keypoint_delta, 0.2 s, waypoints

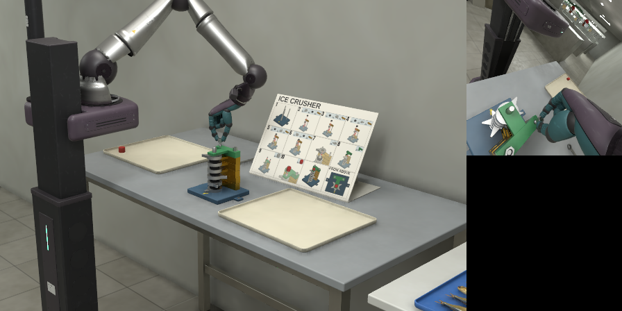R -42 636 2241, 0 100 0, -91 0 41, 0, tips 16 36 124, 16 58 125, 7 45 63, -10 43 56, -22 42 51. Base. Camera 813, 0 30 95, 100 0 0

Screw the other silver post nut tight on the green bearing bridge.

R500506500496501502504501498t502516494i502484494r500500500l500500500 B500500500
